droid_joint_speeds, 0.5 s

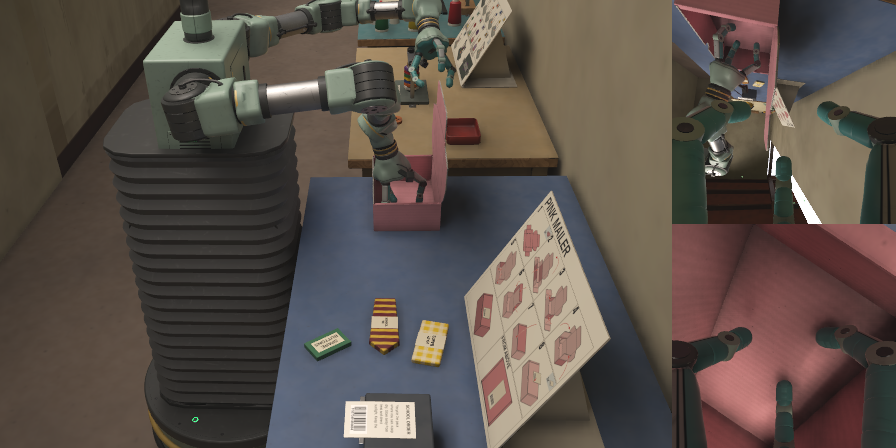R joints 99 0 -129 100 -122 62 89, 478 28 21, 26 1 -97, -96 -3 -26, 67, tips 0 -42 144, 36 21 144, -36 21 144. L joints 82 57 -77 68 -68 92 22, 572 289 256, 11 -84 -53, 76 42 -50, 71, tips 0 44 146, 38 -22 146, -37 -22 146. Torso joints 343. Base. Camera 433 -1546 980, -7 84 -54, 100 6 -4

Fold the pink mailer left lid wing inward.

[-0.01, 0.00, 0.00, 0.00, -0.01, 0.00, 0.00, 0.47, 0.000, 0.000, 0.000, 0.000, 0.000, 0.000, -0.003, 0.000, 0.000, -0.03, -0.11, -0.02, 0.25, 0.06, -0.38, 0.37, 0.50, 0.000, 0.000, 0.000, 0.000, 0.000, 0.000, 0.000, 0.000, 0.000, 0.003, 0.000, 0.000, 0.000]
